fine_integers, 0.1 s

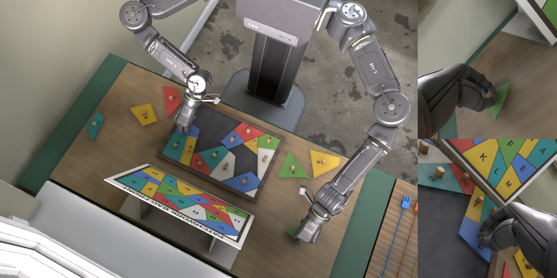R 477 -143 40, 4 -6 -100, 100 -6 4, 9, tips 12 28 104, 20 48 105, 5 50 106, -8 31 53, -18 33 46. L 651 358 49, 0 0 -100, -100 9 0, 7, tips 13 -29 105, 20 -47 106, 5 -49 105, -8 -31 53, -18 -33 46. Base. Camera 933 196 1280, -33 -19 -92, -45 89 -1
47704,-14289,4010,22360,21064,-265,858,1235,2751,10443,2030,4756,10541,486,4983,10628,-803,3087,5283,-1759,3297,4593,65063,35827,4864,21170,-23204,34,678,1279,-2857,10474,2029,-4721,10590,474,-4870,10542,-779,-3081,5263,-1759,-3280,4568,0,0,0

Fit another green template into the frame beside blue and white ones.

47679,-14305,3963,22361,21064,-256,1248,1235,2551,10443,2030,5056,10541,486,5283,10628,-810,3086,5292,-1742,3299,4580,63595,32633,7660,19917,-24270,32,0,1365,-3635,10264,2026,-4424,10509,540,-4580,10413,-785,-3079,5274,-1734,-3279,4608,8,-10,1
